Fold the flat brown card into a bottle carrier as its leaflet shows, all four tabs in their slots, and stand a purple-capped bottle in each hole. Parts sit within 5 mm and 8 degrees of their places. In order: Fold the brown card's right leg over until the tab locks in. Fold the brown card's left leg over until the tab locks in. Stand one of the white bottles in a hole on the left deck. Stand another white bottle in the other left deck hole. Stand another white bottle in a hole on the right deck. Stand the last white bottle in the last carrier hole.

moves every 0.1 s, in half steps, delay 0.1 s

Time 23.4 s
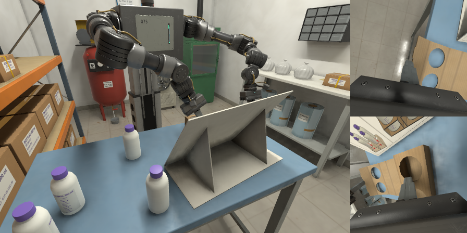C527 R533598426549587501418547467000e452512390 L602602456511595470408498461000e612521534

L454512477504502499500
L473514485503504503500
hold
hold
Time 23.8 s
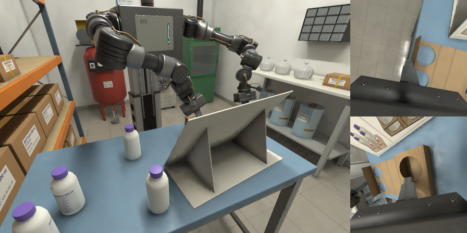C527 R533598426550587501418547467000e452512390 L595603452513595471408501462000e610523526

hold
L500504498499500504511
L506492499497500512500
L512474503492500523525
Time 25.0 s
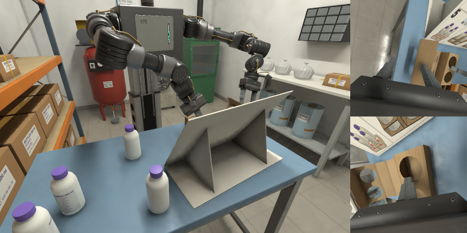C527 R533598426550587501418547467000e452512390 L591586451481589459414465464069e613517539

L445492472490500524500
L443502472490502524515
L445516472490500524500
L448526475490500524509
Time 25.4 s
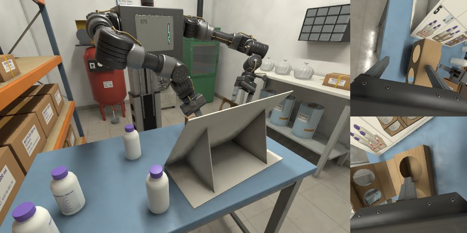C527 R533598426550587501418547467000e452512390 L580584446467582453420449467098e612520539

L454536477491500522500
L460540480491500522500
L463544481493500519500
L467544484496500516500
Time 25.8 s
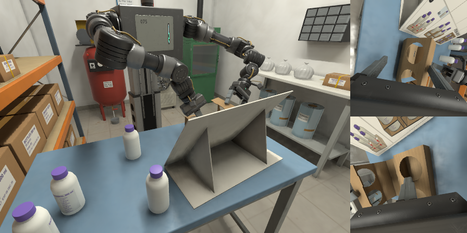C527 R533598426550587501418547467000e452512390 L570589442454571447430434471107e610527539

L471538485498500510500
L479532487
L486524490500500502500
L493518494500500500500
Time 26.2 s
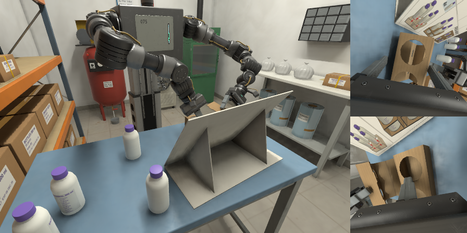C527 R533598426550587501418547467000e452512390 L564595440450567446435429473107e607533537

L499512496
hold
hold
hold
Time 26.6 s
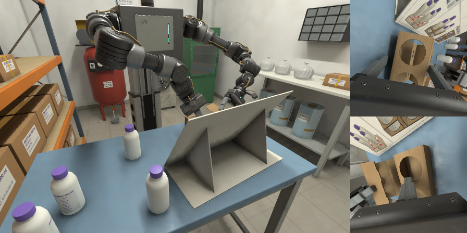C527 R533598426550587501418547467000e452513390 L563596439450567445435429473107e607534537

hold
L491510494503500497500
L482516490504498493494
L482516490
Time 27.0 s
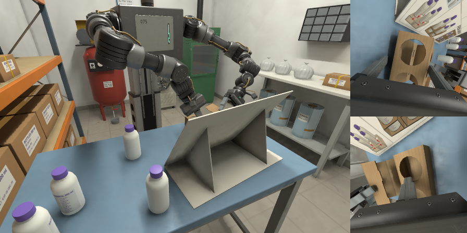C527 R533598426550587501418547467000e452512390 L562598439451569446433431472107e606535535

hold
hold
L504502499500500500494
hold
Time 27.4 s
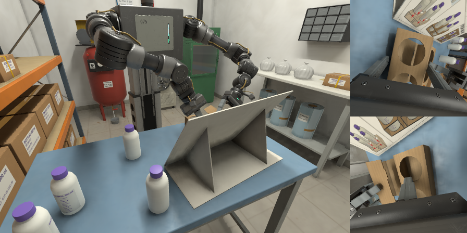C527 R533598426550587501418547467000e452513390 L560598438452569446433432472095e606536535

L502502499500500500494
hold
L502504499500500500494
hold
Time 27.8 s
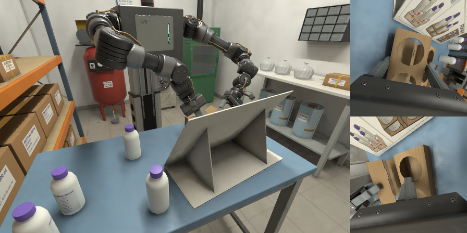C527 R533598426550587501418547467000e452512390 L561598438452569446433432472087e606536535

L502504499502502500494
hold
L500502498502500499500
L495504495505500487500e502490482
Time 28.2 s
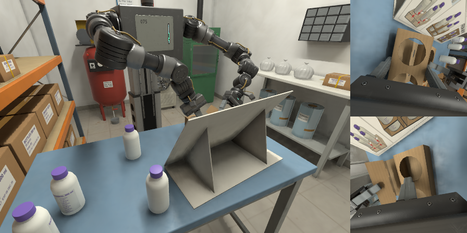C527 R533598426550587501418547467000e452513390 L561598438452570446432432472084e606536534

L489506493510500476494
L486506490514500466500
L484508490515500464500
L484510490517500463500
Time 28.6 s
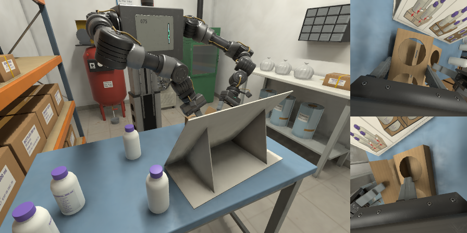C527 R533598426550587501418547467000e452512390 L559599438465580452422447467084e606534529

L484512490517502463500
L482512488517502465500
L480514487515502464500
L480512487514502468500
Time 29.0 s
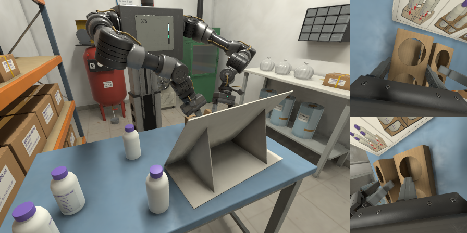C527 R533598426550587501419548467000e452513390 L555601436490592462411475462084e601531509

L482512488510502474500e468482418
L488508489505502487500
hold
hold
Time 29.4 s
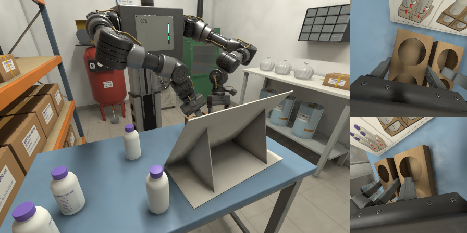C527 R533598426550587501418548467000e452513390 L553602436503594467409489461084e597528498

hold
L494506492500502498500
L492508492504502493500e485488468
L490510491505502489500e482480457
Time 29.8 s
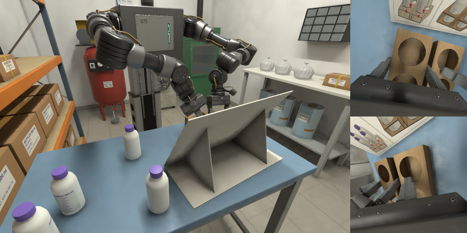C527 R533598426550587501418547467000e452512390 L553602435506595469408493461084e595527494

L492510492504502491500e484480463
L494510492504502493500e486486472
L498510493e494486484
L501510496e501490496
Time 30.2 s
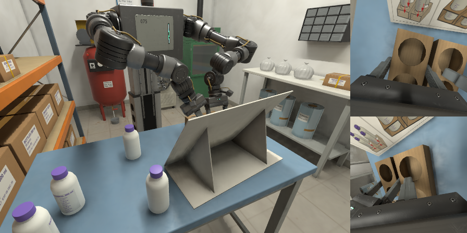C527 R533598426550587501418547467000e452513390 L553603435512595471408500461084e593524489

L505512497500502502510e506490501
L505510497500502502506e507490504
L505506497499502504500e507488504
L501500496e508484502
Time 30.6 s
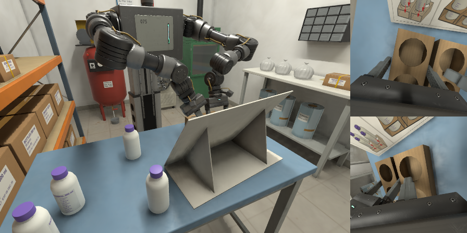C527 R533598426550587501419548467000e452513390 L553604435511595471408499461090e594521488

L500494498e505480497
L500494498
hold
hold
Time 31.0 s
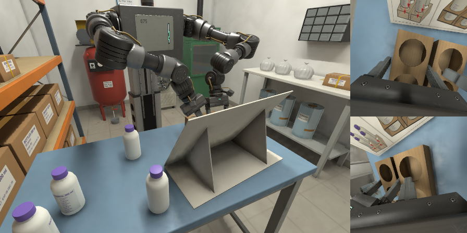C527 R533598426550587501419548467000e452512390 L553603435511595471408499461090e594518487

L502472499e502472492
L500442498e508432483
L501414496e504394474
R500514498 L502406499e504376476
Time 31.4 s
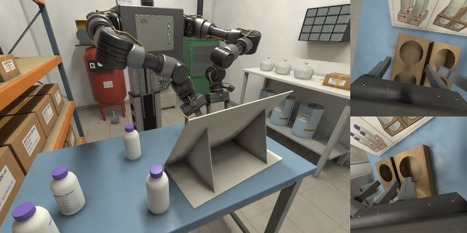C527 R533598426550587501419548467000e452512390 L553593435510595470408498462090e595507485

R500486498 L506394501e500372484
R500450498 L511388507502498500470e497364497
R502408499 L531396526502492500500e510382525
R498388500500500500540 L554420550502486499500e532412557
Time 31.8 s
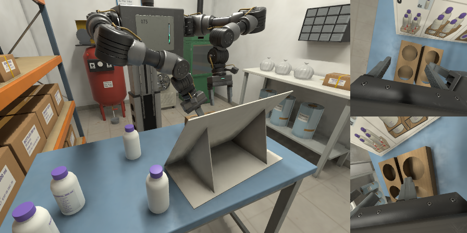C527 R533589425549587501418547467000e452506389 L555573436511595471408498460076e595483485

R487384487498500501540 L579450572500480498500e541438578
R474398469495498505540 L590478581500478498500e545462587
R457430438490496508540 L590494579502478499500e549482594
R438464415487494509536 L582500571502480500500e544496593
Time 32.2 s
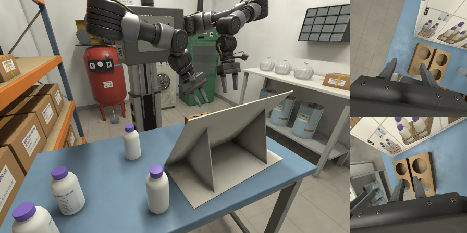C527 R530571422548588500418545465032e450493387 L569566449515595472414499449060e602474497

R425490402487494511500 L563500554502484499500e535502576
R419498398487494511500 L546498540500488498500e523504557
R421502401485494511500 L527498525e512502534
R423500399485494511500 L517500514500496500500
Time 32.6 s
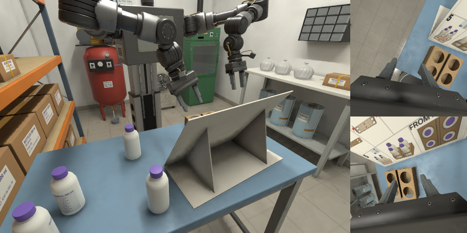C527 R516568403542590494417536458061e436485383 L581566459518595475419500441060e609474512

R425500400485494511500
R426502398485494511500
R428504398485494511500
R430502397485494511500e445488497
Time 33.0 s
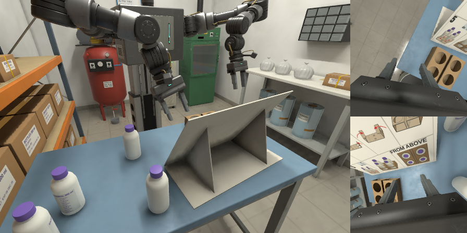C527 R499568381535592485416524451061e418483380 L583566461518595475420499440060e610474515

R439502393485494511500e453488499
R446504389485494511500e465492500
R458506385485494511500e482500500
R467506381485494511500e494500501
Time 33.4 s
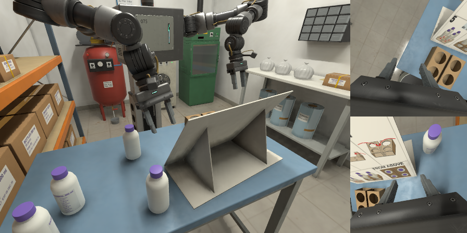C527 R489569362530593479417514446061e412481380 L582566461518595475420499440060e610474515

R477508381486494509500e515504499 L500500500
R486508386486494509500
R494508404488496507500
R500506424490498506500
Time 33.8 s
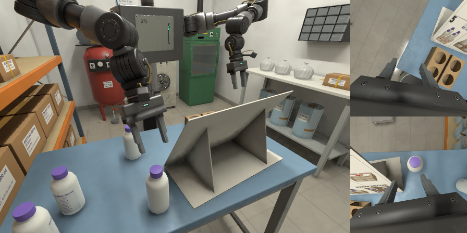C527 R485571337525592471419503441061e415483380 L582566461518595475420500440060e610474515

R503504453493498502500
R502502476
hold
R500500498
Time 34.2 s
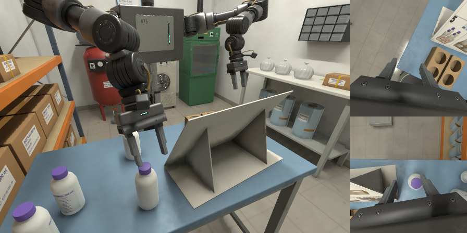C527 R485571331524592469420501440061e418484380 L583566461518595475420499440060e610474515

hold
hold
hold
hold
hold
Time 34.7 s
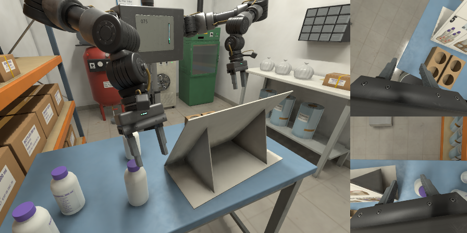C527 R485571331524592468420501440061e418484380 L583566461518595475420499440060e610474515

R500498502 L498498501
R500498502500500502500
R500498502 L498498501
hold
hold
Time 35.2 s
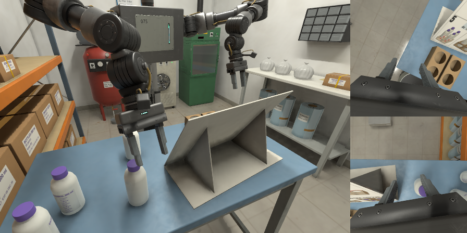C527 R485571331523592468420500440061e419484380 L582566461518595475420499440060e610474515

hold
R475492510500512500500
R449486523502522500500
R435488530502528500500
R437496530502526499500
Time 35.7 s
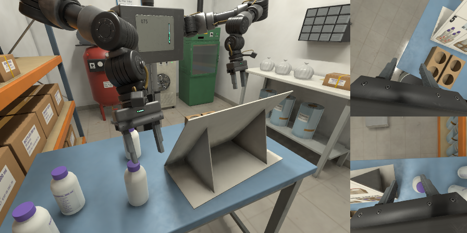C527 R479570334520592467414500448061e412482380 L582566461518595475420499440060e610474515

R451506523502520500500
R468512515502514500500
R486512507
hold
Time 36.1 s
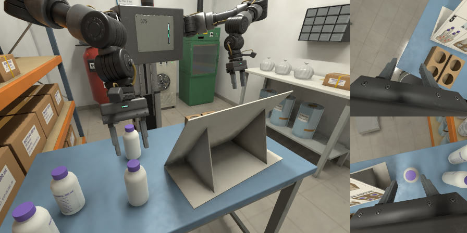C527 R471570338516592465409501459061e407482380 L582566461518595475420500440060e610474515

hold
hold
R501516494
R504534484
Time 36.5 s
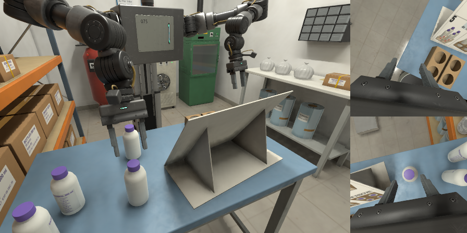C527 R470571338516592465408501460061e406482380 L582566461518595475420499440060e610474515

R503544480498502501500
R502540482
R503528488
R502518492
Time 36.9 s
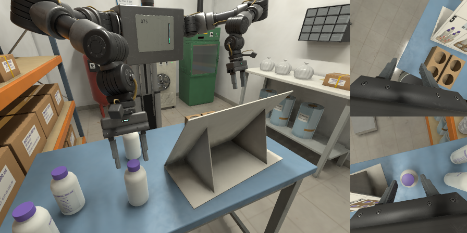C527 R471580334515592464408499461061e409488379 L582566461518595475420500440060e610474515

hold
hold
R500500500
R500500500500500500460
R500500500500500500460
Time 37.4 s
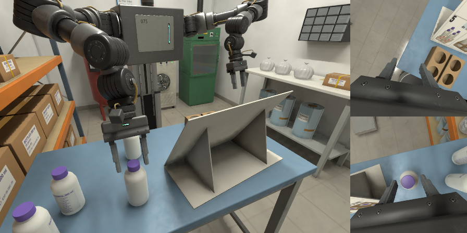C527 R471580334515592464408500461061e410489379 L582566461518595475420499440060e610474515

R500500500500500500460
R500500500500500500460
hold
hold
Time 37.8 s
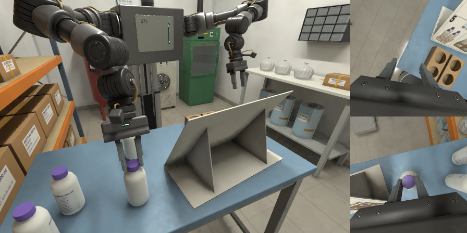C527 R471580333515592464408500461031e410489379 L582566461518595475420499440060e610474515

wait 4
R501466504
R504430511500498500500e491452504
R511406531500494500500e486434507
R517412559502488500500
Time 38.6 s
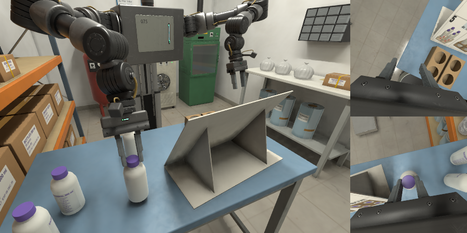C527 R472575334515592464408500460031e409485379 L582566461518595475420500440060e610474515

R527434587502484500500
R533462604500482500500
R541488611500480500500
R550498611500476500500
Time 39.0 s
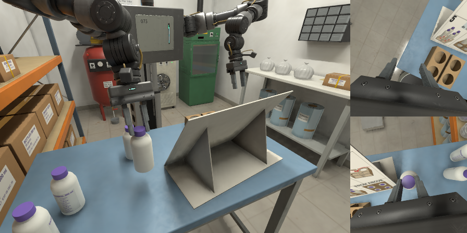C527 R476561349519592466412500452031e407476381 L582566461518595475420499440060e610474515

R561502605502476500500e555488503
R572504602502476500500e571488505
R582502594502476500500e583492507
R590504587500476500500e590498511
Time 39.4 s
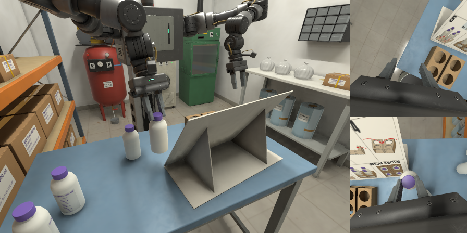C527 R487561369524592469421500439031e416473381 L582566461518595475420500440060e610474515

R592504580500476500500e595498516
R592504578500476500500
R594504578500476500500
R594504578500478500500
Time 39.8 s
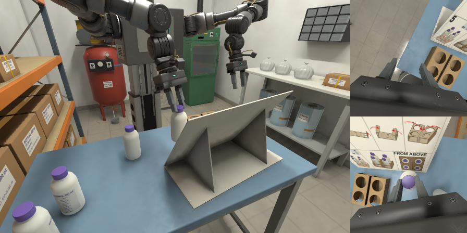C527 R505562386528592473432499427031e434473384 L582566461518595475420500440060e610474515

R595504576500478498500
R597502577500476498500
R594504578500476498500e586504543
R594504578500476500500
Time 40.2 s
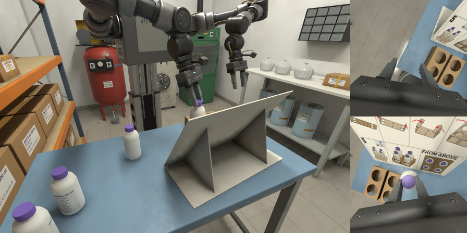C527 R526563402532592479446500416031e456475393 L582566461518595475420500440060e610474515

R594504578500476500500
R592502578500478500500
R584502569500480498500
R576502561500482498500
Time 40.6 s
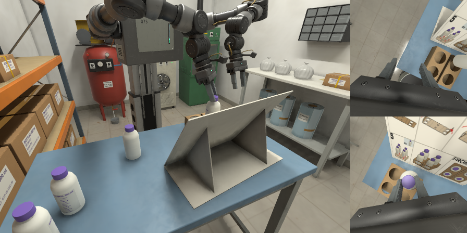C527 R544564418535592484459500409031e472477403 L582566461518595475420500440060e610474515

R560502549500484498500
R545500537500488500500
R525500523
R512500511500496500500
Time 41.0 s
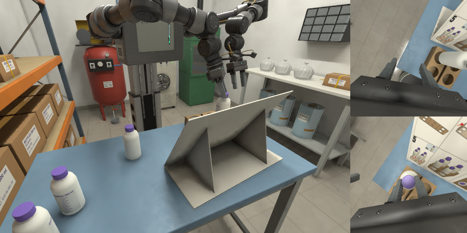C527 R556564427536592488468500405031e480478410 L582566461518595475420500440060e610474515

R503500503
hold
hold
hold
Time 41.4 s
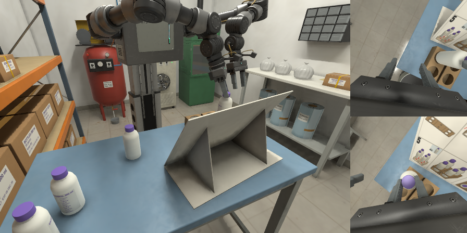C527 R557564427537592488470500405031e480478410 L582566461518595475420499440060e610474515

hold
R498512501
R496526501
R496540501500500498500
R498546500
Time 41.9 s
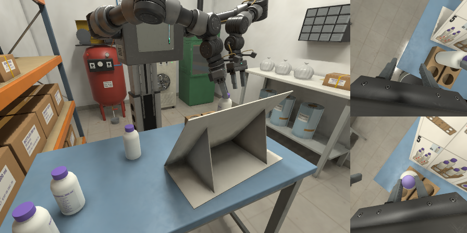C527 R556567428537592488470500405031e480480410 L582566461518595475420499440060e610474515

R500552500
R500552500
R500542502
R500528502498500500529
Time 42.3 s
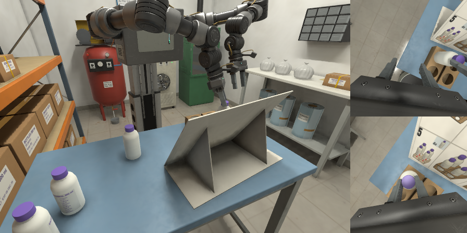C527 R556577427537592488469500405031e481489410 L582566461518595475420499440060e610474515

hold
hold
hold
hold
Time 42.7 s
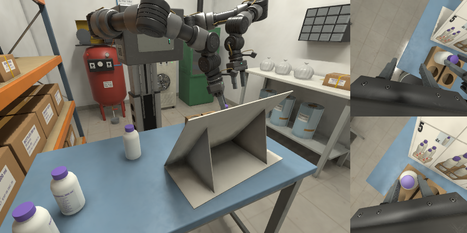C527 R556580428537592488470499405059e481490410 L582566461518595475420499440060e610474515

hold
hold
hold
R491466494500502500500e491468494
R481436485500506500500
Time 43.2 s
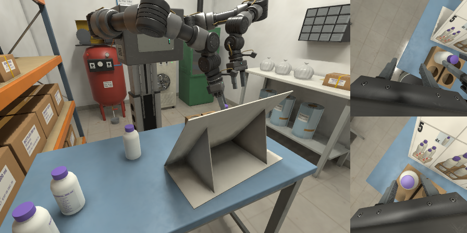C527 R556580428537592488469500405060e481490410 L582566461518595475420499440060e610474515

R453430464500512500500
R425456445502518500500
R406480428502522500500
R401496423502526500500
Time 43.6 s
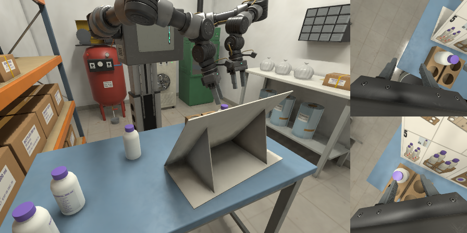C527 R544568418536592484459500409060e470480401 L582566461518595475420499440060e610474515

R399502422500526502500e422490446
R401502425500526502500e423488453
R400502427500526502500e415492453
R402504427502526500500e412496456
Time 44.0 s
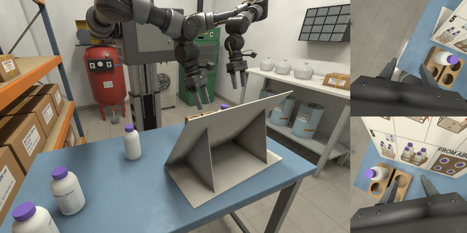C527 R527568405533592479445500416060e458478393 L582566461518595475420499440060e610474515

R400504427502524500500
R401504425500524500500
R401502425500526502500
R401502425500526502500
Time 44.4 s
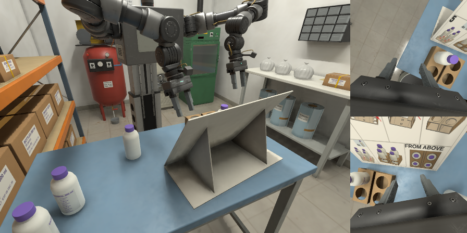C527 R505569389528592473430501428060e436478384 L582566461518595475420499440060e610474515

R402502427500526502500e406500480
R398504426500526500500e403498485
R400502427500526500500
R399502424500524500500
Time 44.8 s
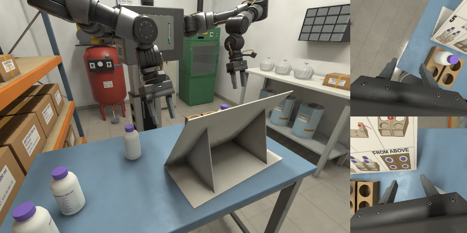C527 R488570376524592469420501440060e422478381 L582566461518595475420499440060e610474515

R400500427500524500500
R400502427502526500500
R400502427501526502500e420502508
R400502427500526502500e423502510
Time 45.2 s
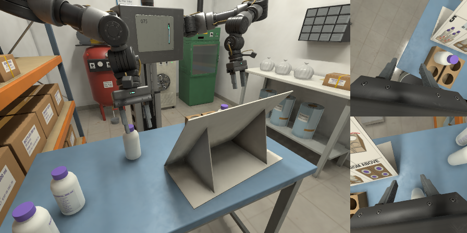C527 R466570360517593466410501456060e399480381 L582566461518595475420499440060e610474515

R400502427500526502500e425504513
R402502427500526500500e426508515
R400502427500526500500e437506516
R400502427500524500500
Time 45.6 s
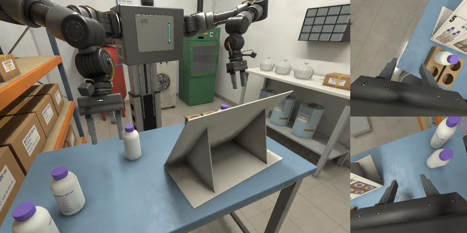C527 R449570347512593464405501470060e388480383 L582566461518595475420499440060e610474515

R407502433500524502500
R417502441500520502500
R437500454500516500500
R453500466500512500500
